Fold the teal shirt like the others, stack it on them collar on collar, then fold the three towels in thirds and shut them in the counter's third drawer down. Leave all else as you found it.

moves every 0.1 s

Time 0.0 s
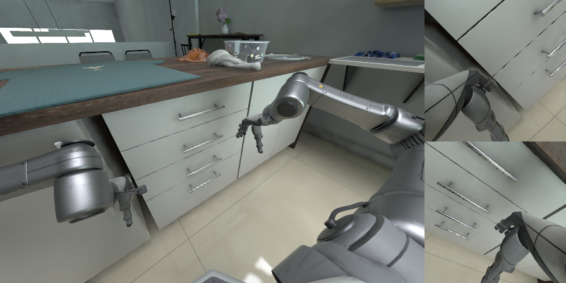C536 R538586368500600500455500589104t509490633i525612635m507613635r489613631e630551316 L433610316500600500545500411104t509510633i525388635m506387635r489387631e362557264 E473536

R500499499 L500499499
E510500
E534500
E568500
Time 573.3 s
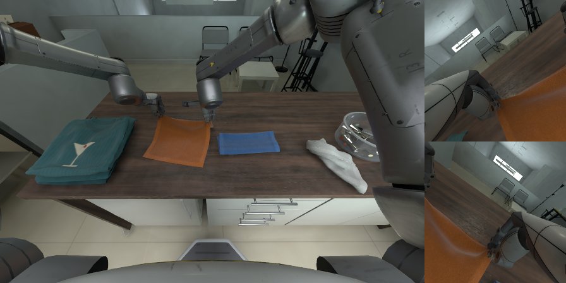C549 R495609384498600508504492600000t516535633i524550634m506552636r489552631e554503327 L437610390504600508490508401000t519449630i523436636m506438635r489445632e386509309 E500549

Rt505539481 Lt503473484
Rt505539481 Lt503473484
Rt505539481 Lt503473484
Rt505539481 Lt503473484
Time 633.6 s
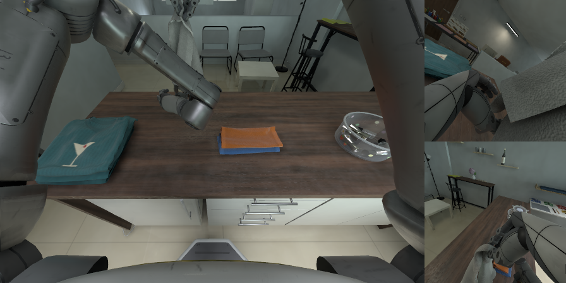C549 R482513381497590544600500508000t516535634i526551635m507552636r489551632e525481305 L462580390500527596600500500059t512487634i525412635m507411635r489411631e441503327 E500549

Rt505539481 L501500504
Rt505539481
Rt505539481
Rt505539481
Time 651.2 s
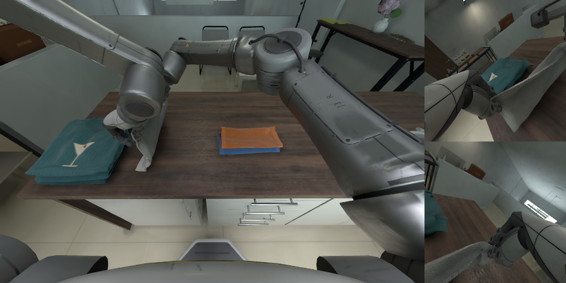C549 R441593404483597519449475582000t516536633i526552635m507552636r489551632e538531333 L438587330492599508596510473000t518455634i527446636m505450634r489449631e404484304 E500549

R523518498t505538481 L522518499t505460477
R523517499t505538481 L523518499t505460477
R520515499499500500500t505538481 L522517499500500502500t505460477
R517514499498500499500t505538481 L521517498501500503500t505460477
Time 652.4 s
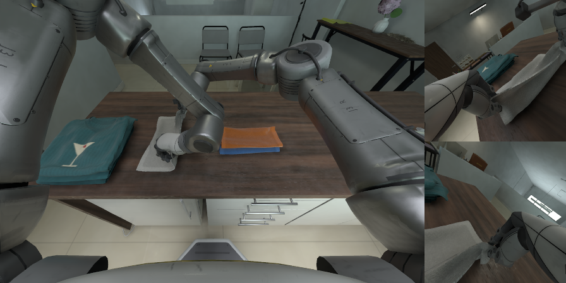C549 R462612404486598513448481583000t516536633i526551635m507551635r489551632e553536336 L463609330478597511594524474000t518455634i527446636m505450634r489449631e445501326 E500549

R514511499498500499500t505538481 L517514499501500503500t505460477
R513510498498500499500t505538481 L516513499501500503500t505460477
R512509498498500499500t505538481 L515513499501500503500t505460477
R512510498t505538481 L515512499501500503500t505460477
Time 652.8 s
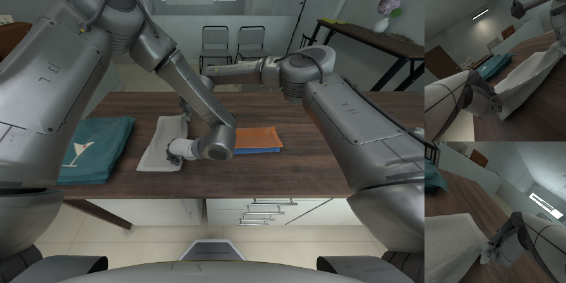C549 R467616404487599511448484584000t516536633i526551635m507551635r489551632e557539336 L469615330474596512592528475000t518455634i527446636m505450634r489449631e456509329 E500549

R512510499498500499500t505538481 L515512499501500503500t505460477
R512509499t505538481 L515512499501500503500t505460477
R512509499498500499500t505538481 L515512499501500503500t505460477
R512509498t505538481 L515512498501500503500t505460477
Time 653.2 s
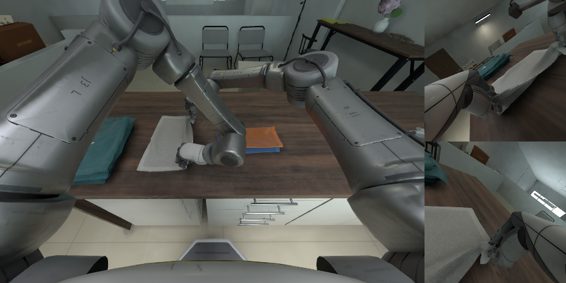C549 R473622404489599508448487584000t516536633i526551635m507551635r489551632e560542337 L476621330469594513591534475000t518455634i527446636m505450634r489449631e465516329 E500549

R511508499499500499500t505538481 L514510498501500503500t505460477
R510506499499500498500t505538481 L512507499501500503500t505460477
R509506499t505538481 L512506499502501502500t505460477
R507505499499500499500t505538481 L511505498501501502500t505460477
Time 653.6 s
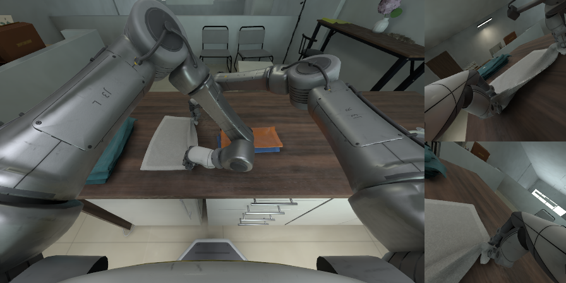C549 R477625404491599507448489584000t516536633i526551635m507551635r489551632e563543337 L481624330465593515589538475000t518455634i527446636m505450634r489449631e472521329 E500549

R504503498t505539481 L506503498t505460477
Rt505539481 Lt505460477
Rt505538481 L499499499t505460477
Rt505538481 Lt505460477
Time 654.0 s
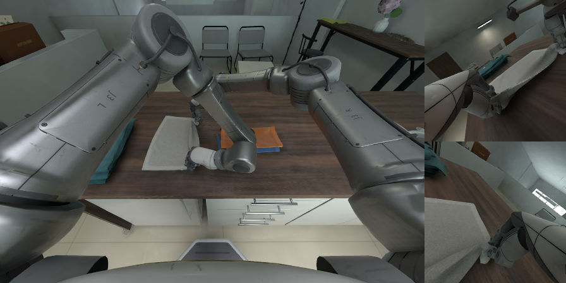C549 R478625404491599506447490584000t516536633i526551635m507551635r489551632e564544337 L482624330465592515589538475000t518455634i527446636m505450634r489449631e474523328 E500549

Rt505538481 Lt505460477
Rt505539481 Lt505460477
R499499499t505539481 L499499500t505460477
Rt505538481 L498499500501499501500t505460477
R498499498t505538481 Lt505460477
R499499498t505538481 L499500499500500500500t505460477
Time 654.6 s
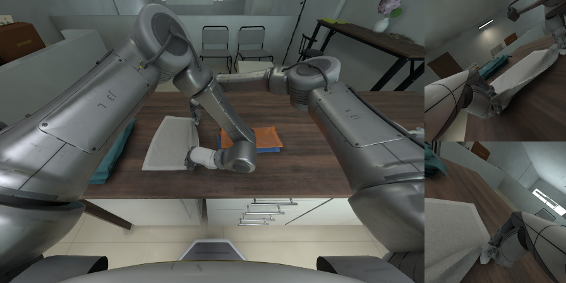C549 R477625404491599506447490584000t516536633i526551635m507551635r489551632e563544337 L481624330464592515589539476000t518455634i527446636m505450634r489449631e474523328 E500549

Rt505539481 Lt505460477
Rt505539481 Lt505460477
Rt505538482 Lt505460477
Rt504533485i494483491m499492494r500503500 L500499499t504466482i493520490m501505496r500496501
Rt501514495i499501499m500508499r500512501 Lt500490494i498501498m501490500r500487501
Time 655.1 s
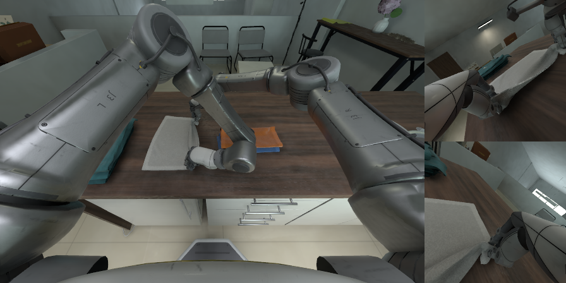C549 R477625404491599506447490584000t516536633i526552635m506552635r489552632e563544337 L481624330464592515589539476000t518455634i527446636m506450634r489448631e474523328 E500549

Rt498492500i500521501m500522500r500521500 Lt497515499i499483500m501476502r500476501
Rt497484501i501525500m500525501r500521500 L500499499t496523500i499477500m500473502r500476500
Rt497480502i499524499m500520500r500513499 Lt495527501i498478498m500479500r500484499
Rt498489501i499513500m500509500r500510499 Lt498514501i499488499m500490500r500493499
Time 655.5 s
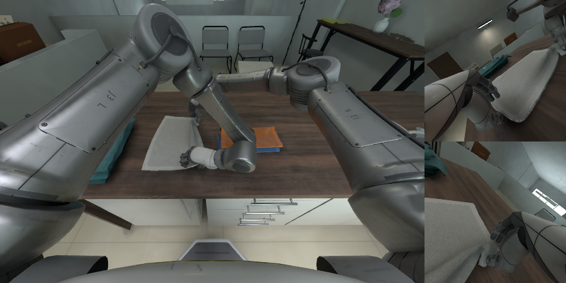C549 R477625404491599506447490584041t514521634i526579635m507579635r489575632e563544337 L482624330464592515589539476041t514478634i525421635m507421635r489421631e474523328 E500549

Rt500498500i499504500 Lt499504501m500497500
Li500500501r500499500
Ri500498500 Lt500498500m500501500
Ri500499500
hold
R500498498 L500499499
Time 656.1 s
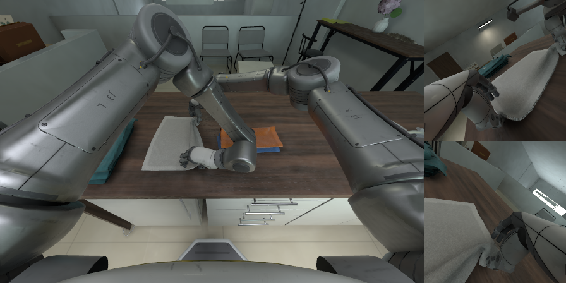C549 R477625404491599506447490584042t514522634i525580635m507580635r489580631e563544337 L482624330464592515589539476042t514478634i525420636m507420635r489420631e474523328 E500549

hold
hold
R500498499 L500499499
L501498499
